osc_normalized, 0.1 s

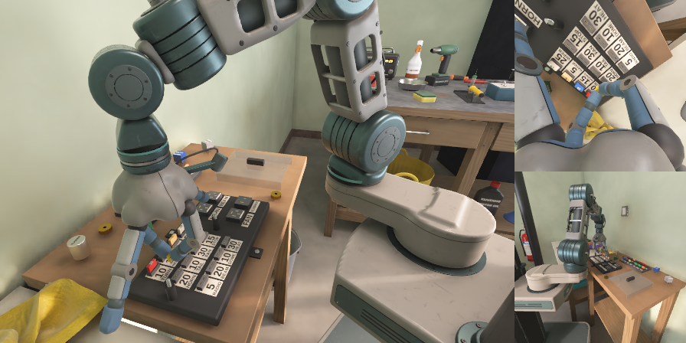R 336 375 69, 1 -1 -100, -52 86 -1, 160, tips 0 -126 136, 10 0 154, 0 126 136, -9 0 154. Base. Camera 20 482 387, 63 -60 -50, -69 -72 -2

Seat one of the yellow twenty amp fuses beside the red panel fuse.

[-0.008, 0.004, -0.025, 0.000, 0.000, 0.000, -1.00, 0.000, 0.000, 0.000, 0.000, 0.000, 0.000, 0.000, 0.000, 0.000, 0.000, 0.000, 0.000, 0.000, 0.000, 0.000]
